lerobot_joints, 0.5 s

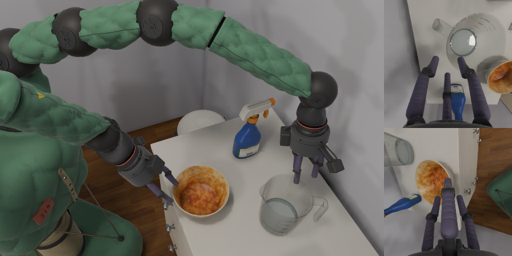R joints -39 16 61 87 -97 28 148, 454 117 113, 53 12 -84, -28 -91 -30, 44. L joints 9 63 -3 48 -11 61 156, 753 276 163, 17 -14 -98, -31 -95 9, 44. Torso joints 178. Camera 669 -228 880, -24 57 -78, 92 40 1
{"right_j1.pos": -38.9, "right_j2.pos": 15.8, "right_j3.pos": 61.3, "right_j4.pos": 86.6, "right_j5.pos": -97.2, "right_j6.pos": 28.3, "right_j7.pos": 147.7, "right_grip.pos": 43, "left_j1.pos": 9.1, "left_j2.pos": 62.6, "left_j3.pos": -3.1, "left_j4.pos": 48.4, "left_j5.pos": -11.4, "left_j6.pos": 60.9, "left_j7.pos": 156.2, "left_grip.pos": 43, "t1.pos": 177.5}

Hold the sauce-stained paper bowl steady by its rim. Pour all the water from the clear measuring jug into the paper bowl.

{"right_j1.pos": -31.7, "right_j2.pos": 23.0, "right_j3.pos": 62.6, "right_j4.pos": 79.2, "right_j5.pos": -106.8, "right_j6.pos": 26.2, "right_j7.pos": 150.1, "right_grip.pos": 43, "left_j1.pos": 9.6, "left_j2.pos": 66.1, "left_j3.pos": -2.3, "left_j4.pos": 46.4, "left_j5.pos": -11.7, "left_j6.pos": 58.0, "left_j7.pos": 156.7, "left_grip.pos": 43, "t1.pos": 177.4}
